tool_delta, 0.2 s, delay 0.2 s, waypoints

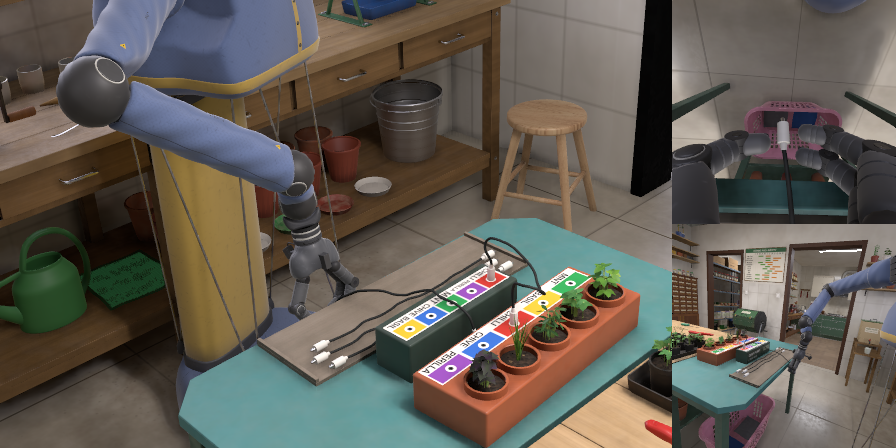R -95 1153 1729, 17 98 -14, 75 -3 66, 30, tips 0 -27 158, 15 25 160, -15 25 160. Base. Camera 1878, -3 47 88, 100 7 0

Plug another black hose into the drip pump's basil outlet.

R494498503499501500501t500500500i500499500m500499500
